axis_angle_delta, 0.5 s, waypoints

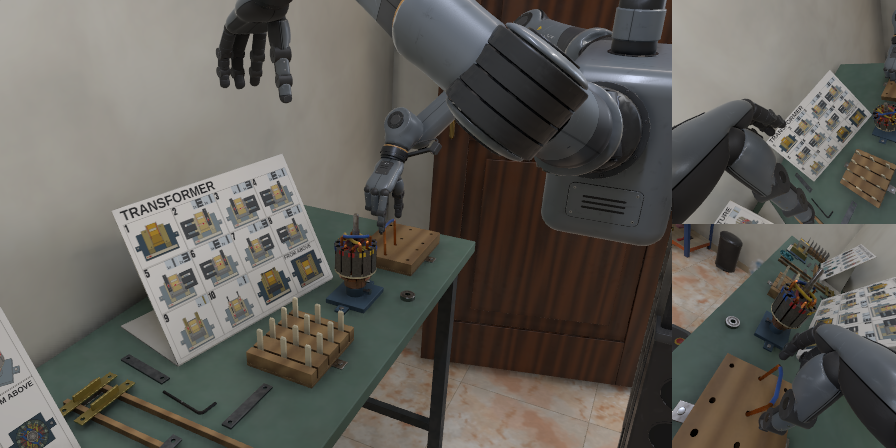R 506 -203 108, -6 0 -100, 16 99 -1, 49, tips 17 1 124, 28 91 126, 6 44 75, -13 40 66. L 500 289 515, 0 0 -100, -87 50 0, 96, tips 17 13 122, 29 -106 123, 6 -107 125, -18 -107 121. Base. Camera 16 1016 704, 41 -81 -42, -89 -46 0

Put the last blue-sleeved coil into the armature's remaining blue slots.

right position: 0.0 0.0 -1.4; rotation: -0.17 -0.88 0.44 0.5; gripper: 4.9; thumb: 0.0 0.0 0.0; index: 0.0 0.0 0.0; middle: 0.0 0.0 -0.1; ring: 0.0 0.0 0.0
left position: -0.1 0.0 0.0
base: 0.0 0.0 0.0
